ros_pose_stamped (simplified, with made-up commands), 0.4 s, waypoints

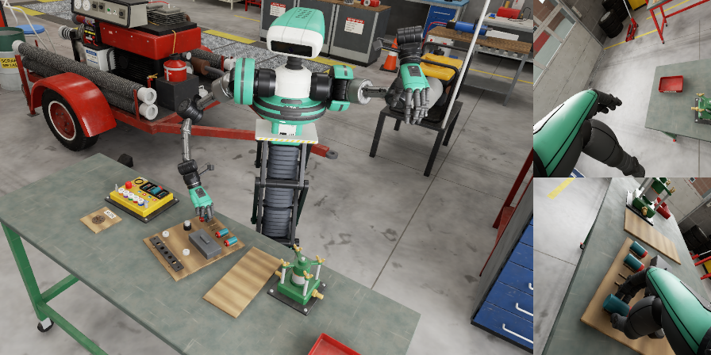R 338 -331 28, 0 0 -100, 76 65 0, 21, tips 15 30 124, 24 66 125, 6 66 125, -10 40 63, -21 39 57. L 537 287 643, 0 0 -100, -99 -12 0, 96, tips 15 12 123, 21 -106 124, 4 -106 125, -13 -107 122, -28 -104 102. Base. Camera 1637 -149 1103, -83 4 -55, 0 100 7
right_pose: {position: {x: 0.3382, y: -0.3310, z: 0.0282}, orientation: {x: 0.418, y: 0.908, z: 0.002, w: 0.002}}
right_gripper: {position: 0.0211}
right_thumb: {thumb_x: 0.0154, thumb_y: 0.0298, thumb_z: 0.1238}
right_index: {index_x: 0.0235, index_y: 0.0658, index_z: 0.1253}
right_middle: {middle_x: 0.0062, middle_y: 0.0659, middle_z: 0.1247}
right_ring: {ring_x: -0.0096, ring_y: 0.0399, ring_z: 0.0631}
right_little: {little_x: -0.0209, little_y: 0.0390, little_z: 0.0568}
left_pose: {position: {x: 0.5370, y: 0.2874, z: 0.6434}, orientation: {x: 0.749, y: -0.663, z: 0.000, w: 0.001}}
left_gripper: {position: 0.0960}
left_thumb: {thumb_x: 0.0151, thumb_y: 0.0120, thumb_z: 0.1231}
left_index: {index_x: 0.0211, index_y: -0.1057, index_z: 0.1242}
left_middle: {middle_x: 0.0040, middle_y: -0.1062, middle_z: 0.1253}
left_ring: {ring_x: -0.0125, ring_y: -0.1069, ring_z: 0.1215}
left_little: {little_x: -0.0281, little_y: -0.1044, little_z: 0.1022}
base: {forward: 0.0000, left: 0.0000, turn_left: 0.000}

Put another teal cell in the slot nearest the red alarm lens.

right_pose: {position: {x: 0.3379, y: -0.3316, z: 0.0386}, orientation: {x: 0.424, y: 0.906, z: 0.002, w: 0.002}}
right_gripper: {position: 0.0064}
right_thumb: {thumb_x: 0.0164, thumb_y: 0.0414, thumb_z: 0.1204}
right_index: {index_x: 0.0225, index_y: 0.0589, index_z: 0.1231}
right_middle: {middle_x: 0.0060, middle_y: 0.0610, middle_z: 0.1229}
right_ring: {ring_x: -0.0097, ring_y: 0.0401, ring_z: 0.0595}
right_little: {little_x: -0.0207, little_y: 0.0393, little_z: 0.0535}
left_pose: {position: {x: 0.5373, y: 0.2876, z: 0.6432}, orientation: {x: 0.749, y: -0.663, z: 0.000, w: 0.001}}
